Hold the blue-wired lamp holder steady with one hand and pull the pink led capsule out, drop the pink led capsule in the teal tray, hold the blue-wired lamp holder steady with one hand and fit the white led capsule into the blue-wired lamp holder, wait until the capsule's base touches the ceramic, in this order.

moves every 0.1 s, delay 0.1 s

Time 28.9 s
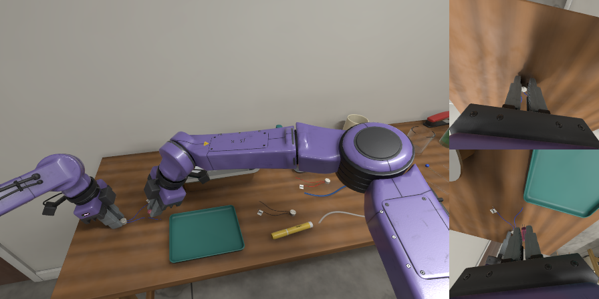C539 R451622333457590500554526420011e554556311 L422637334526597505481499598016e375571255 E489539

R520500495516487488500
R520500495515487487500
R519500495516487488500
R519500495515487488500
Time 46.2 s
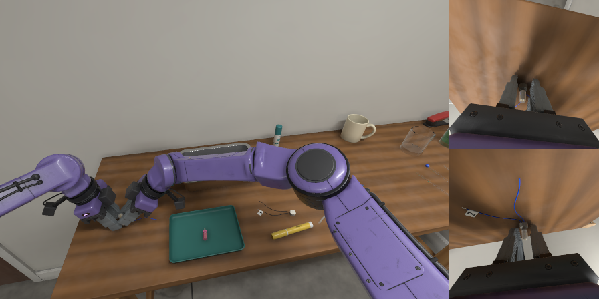C539 R427632336432572487519500402027e537565311 L422637334525597505481499598028e375572255 E489539

R517484501 L501499500
R523475500500500500522 L501497499
R526463497 L501495499
R526456493 L500492499500500500507
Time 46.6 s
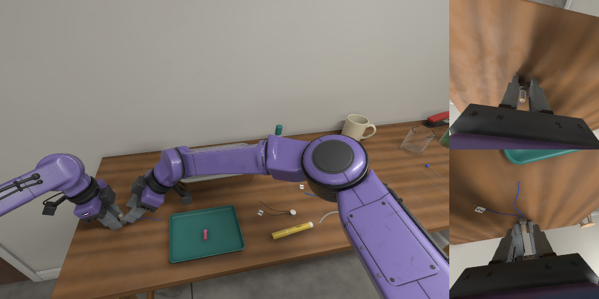C539 R433626336432572487519500402049e542561311 L422637334526597505481500598023e375572255 E489539

R523455491 L498488500
R520460491 L496482499
R515470493 L493469495
R510480495 L490458489500500500520
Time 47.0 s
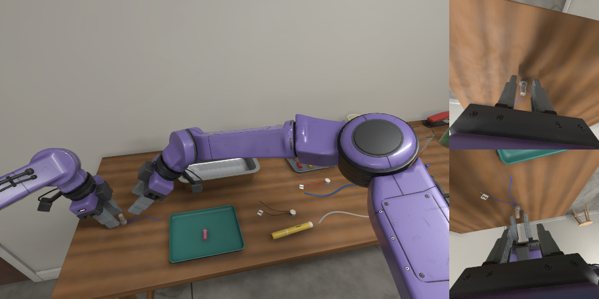C539 R441611333432572487519500402049e552551310 L421632334526597506481499598030e375571254 E489539

R505489497 L488449485
L487450482e493485482
L490459484499500500500e494490484
L493472489
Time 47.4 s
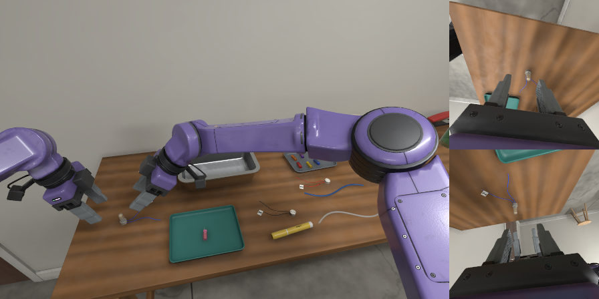C538 R443607332432572487519500402049e555548309 L417615329526596506481499598050e372565248 E489539

L497485494
hold
hold
hold
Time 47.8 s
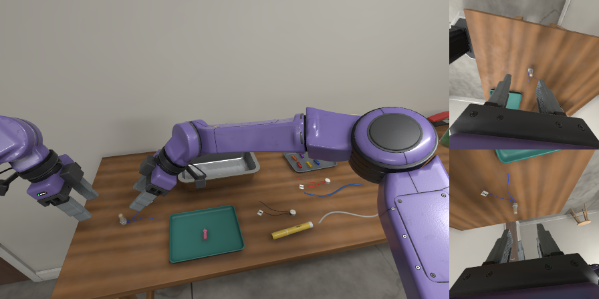C539 R443607332432572487519500402049e555548308 L416609326526597505481500598050e371563246 E489539

hold
hold
hold
hold
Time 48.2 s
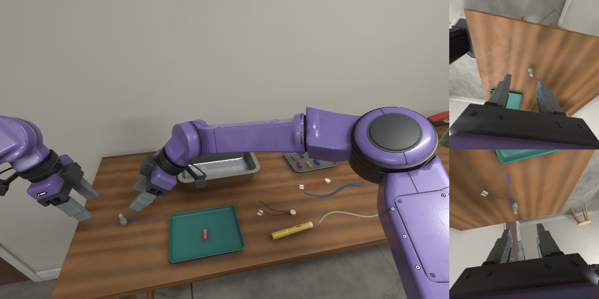C539 R443607332432572487519500402049e555548308 L416609326526597505481500598050e372563246 E489539

hold
L500500500
hold
hold
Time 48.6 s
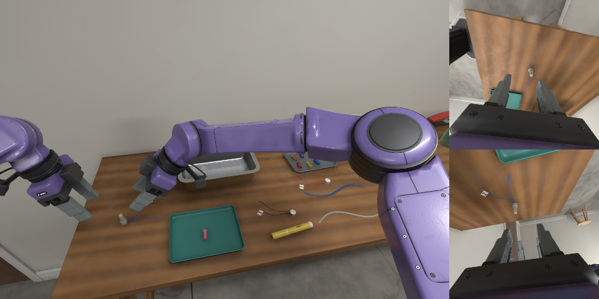C539 R443607332432572487519500402049e555548308 L416610327526597505481500598050e372563246 E489539

hold
hold
hold
hold
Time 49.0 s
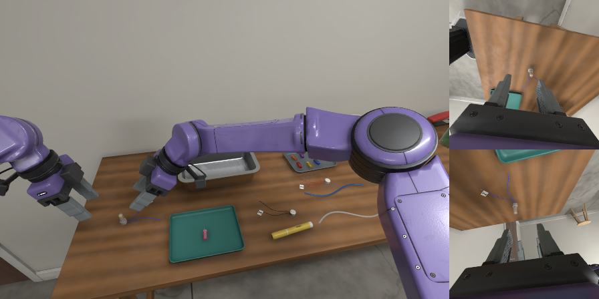C539 R443607332432572487519500402049e555548308 L416610327526597505481500598050e372563246 E489539

done
